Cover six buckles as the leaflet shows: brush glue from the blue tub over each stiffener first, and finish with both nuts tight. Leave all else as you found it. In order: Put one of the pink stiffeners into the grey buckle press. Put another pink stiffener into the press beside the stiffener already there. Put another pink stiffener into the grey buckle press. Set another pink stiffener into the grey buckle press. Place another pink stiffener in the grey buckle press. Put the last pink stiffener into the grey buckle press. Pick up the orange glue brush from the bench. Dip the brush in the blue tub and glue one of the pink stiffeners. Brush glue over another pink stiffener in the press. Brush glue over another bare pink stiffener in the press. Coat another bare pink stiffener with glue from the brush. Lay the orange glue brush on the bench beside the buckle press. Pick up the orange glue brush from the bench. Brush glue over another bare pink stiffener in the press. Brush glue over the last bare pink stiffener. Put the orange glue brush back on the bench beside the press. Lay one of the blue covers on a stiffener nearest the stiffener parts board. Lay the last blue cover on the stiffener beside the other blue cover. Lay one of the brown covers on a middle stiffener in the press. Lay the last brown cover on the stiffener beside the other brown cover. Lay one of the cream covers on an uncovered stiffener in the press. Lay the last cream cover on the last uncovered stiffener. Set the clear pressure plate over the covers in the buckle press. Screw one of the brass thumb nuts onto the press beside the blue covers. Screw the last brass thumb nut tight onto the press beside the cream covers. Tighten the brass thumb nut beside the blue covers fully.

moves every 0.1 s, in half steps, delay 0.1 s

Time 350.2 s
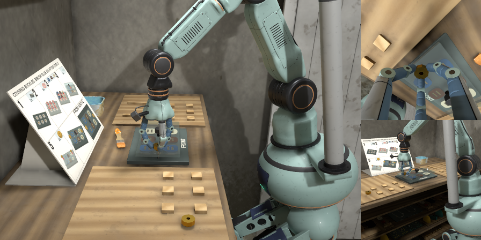C521 R490620509501600500480500598026t500480646i519510647m482511647e553504535

R500498500501612498500
R500498500501610498500
R500498500500612500500
R500498500502604501500
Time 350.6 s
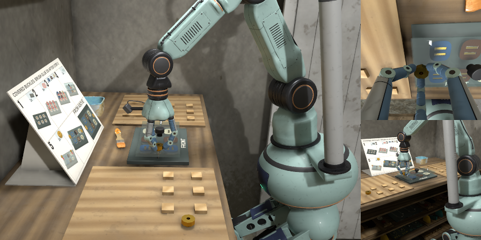C521 R489621509502600500560499580026t500480646i519510647m482511647e553504535

R502498501501564498500
hold
R500498500500504500500
hold
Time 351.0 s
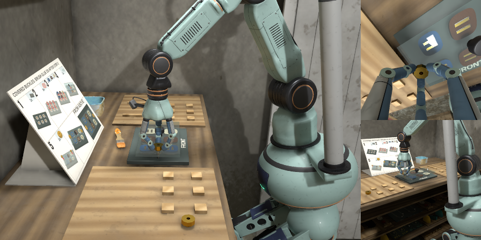C521 R489621509502600499586499551026t500480646i519510647m482510647e553504535

Rt500508496i484496493m513494494
Rt500507497i486497494m511495495
hold
R502496501i486496494
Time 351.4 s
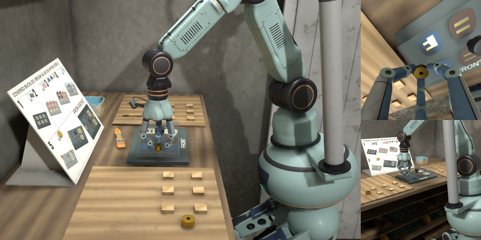C521 R489621509502600500586499550026t500480646i519511647m482510647e553504535

Ri485495493
hold
Rt500509496i483494492m513495494
Rt500510496i482493492m515494494
